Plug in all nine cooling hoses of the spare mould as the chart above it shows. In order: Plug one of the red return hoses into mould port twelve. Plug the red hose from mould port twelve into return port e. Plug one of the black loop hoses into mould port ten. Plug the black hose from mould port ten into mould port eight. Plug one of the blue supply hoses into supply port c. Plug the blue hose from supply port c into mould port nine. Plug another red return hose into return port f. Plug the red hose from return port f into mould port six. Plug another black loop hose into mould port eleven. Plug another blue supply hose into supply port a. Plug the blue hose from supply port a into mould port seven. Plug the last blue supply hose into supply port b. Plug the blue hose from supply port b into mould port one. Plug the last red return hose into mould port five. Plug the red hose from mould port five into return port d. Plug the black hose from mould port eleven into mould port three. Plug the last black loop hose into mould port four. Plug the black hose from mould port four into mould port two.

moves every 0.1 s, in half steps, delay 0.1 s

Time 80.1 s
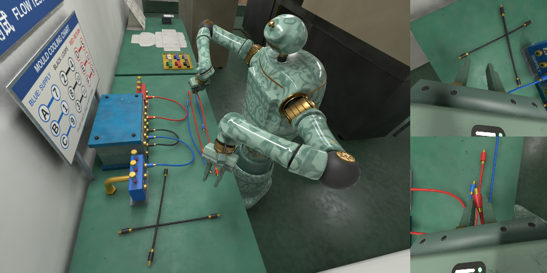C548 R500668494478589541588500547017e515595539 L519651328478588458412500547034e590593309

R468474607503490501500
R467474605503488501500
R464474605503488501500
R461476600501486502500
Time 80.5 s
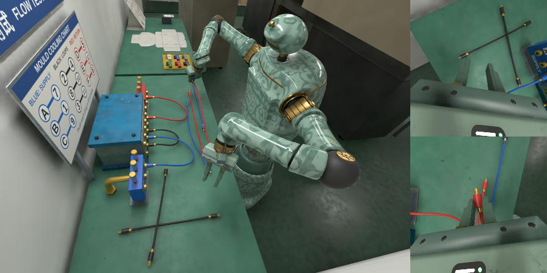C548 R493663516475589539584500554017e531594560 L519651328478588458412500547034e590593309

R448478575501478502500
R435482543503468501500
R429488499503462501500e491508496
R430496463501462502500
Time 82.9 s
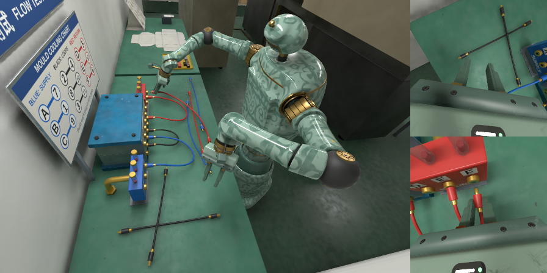C548 R439678496454588491482500598017e516607545 L519651328478588458412500547034e590593309

hold
R491498496500498500500
R481498493
R479498492500498500500
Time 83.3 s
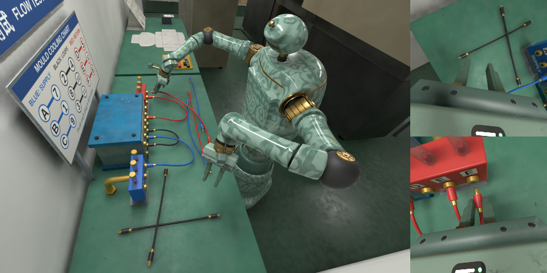C548 R438678496454588491481500598017e516607545 L519651328478588458412500547034e590593309

R481498495
R481498495
R478500495
R474502495
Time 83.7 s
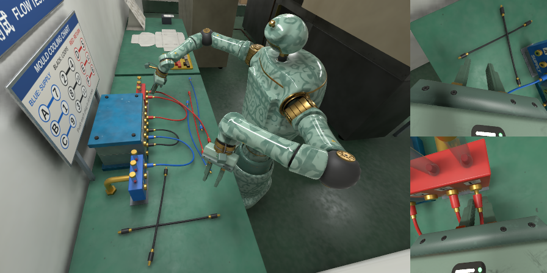C548 R434678495455589491481500598017e514608541 L520651328478588458412500547034e590593309

R471502495
R474502495
hold
hold
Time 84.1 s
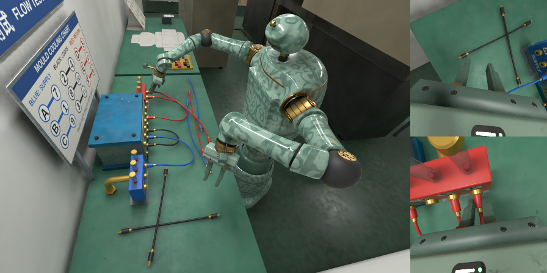C548 R433678495456589491481500598017e513608539 L520651328477588458412500547034e590593309

hold
R486502497
R492502498
R497502499
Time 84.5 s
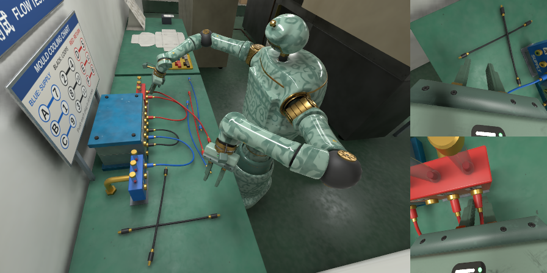C548 R433678495456589491481500598017e513608539 L520651328478588458412500547034e590593309

R503502501
R504502500
hold
hold
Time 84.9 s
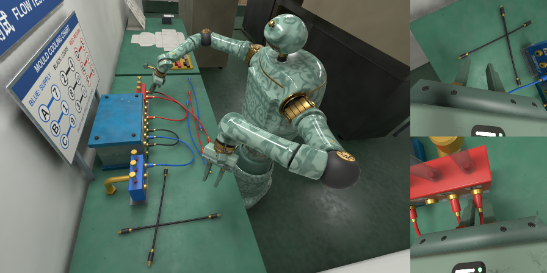C548 R433678495454588491481500598017e513608541 L519651328478588458412500547034e590593309

R502502499500498500513
hold
R499500498
hold
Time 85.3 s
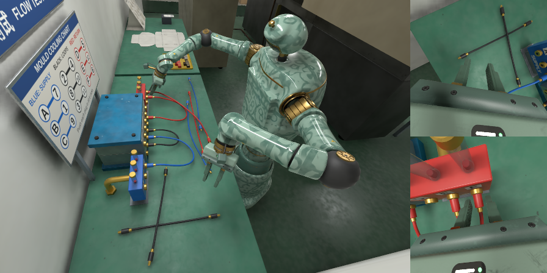C548 R433679495454588491480500598030e513608541 L519651328478588458412500547034e590593309

R500498500
R504492502
R515476505
R528458506500502500504
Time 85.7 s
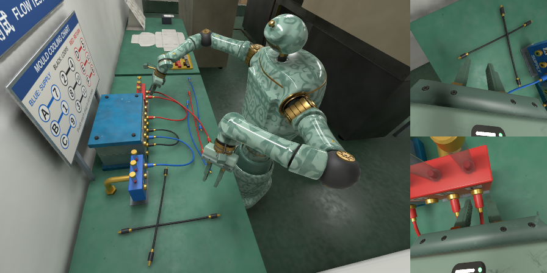C548 R433678495454588491480500598030e513608541 L519651328478588458412500547034e590593309

R543442509500506500500
R557436512499510498500
R572436514501518497500
R583442517502526499500e539456540
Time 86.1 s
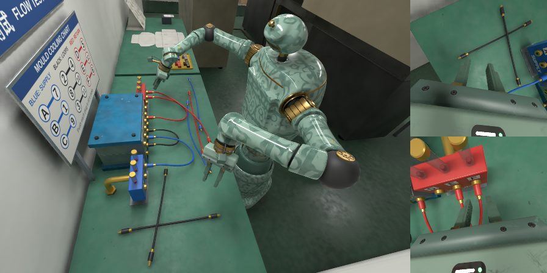C548 R441667496453588492484500599030e518602548 L519651328478588458412500547034e590593309

R589444515502528499500
R588446513499528498500
R576454512501524497500
R557466512502518499500
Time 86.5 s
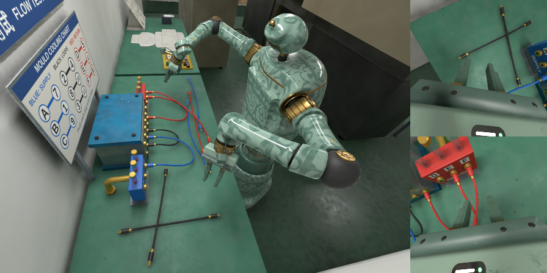C548 R459655499453588501502500600034e527594555 L519651328478588458412500547034e590592309

R532482506502510499500
R513494502
R503498501499502498500
hold
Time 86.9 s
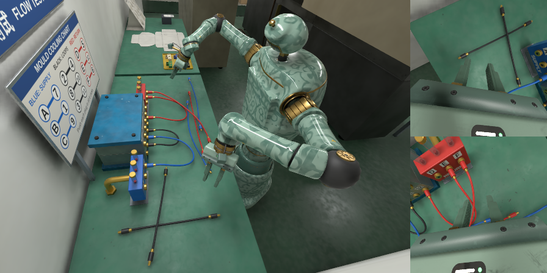C548 R466651500453588505510500599034e530592558 L519651328478588458412500547034e590592309

B500500499
B500503490
B501507475
B503512458
